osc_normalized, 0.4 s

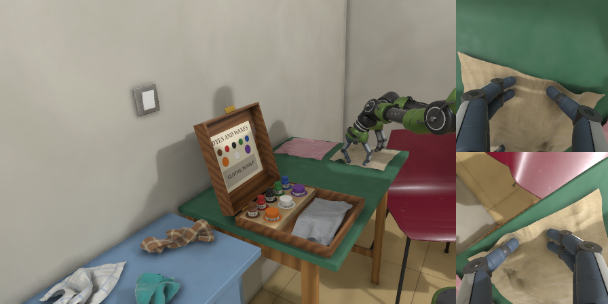R 575 -345 797, -2 1 -100, -89 45 2, 45, tips 0 -30 145, 12 32 147, -12 31 147. L 585 -145 797, -2 0 -100, 99 14 -2, 49, tips 0 32 145, 12 -34 147, -12 -35 147. Base. Camera 185 1164 1357, 61 -71 -34, -78 -62 -10

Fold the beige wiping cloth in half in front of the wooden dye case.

[0.000, 0.000, 0.000, 0.000, 0.000, 0.000, 0.16, 0.000, 0.000, 0.000, 0.000, 0.000, 0.000, 0.000, 0.000, 0.000, 0.000, 0.000, 0.000, 0.000, 0.000, 0.000, 0.12, 0.000, 0.000, 0.000, 0.000, 0.008, -0.002, 0.000, 0.033, -0.004, 0.000, 0.000, 0.000]
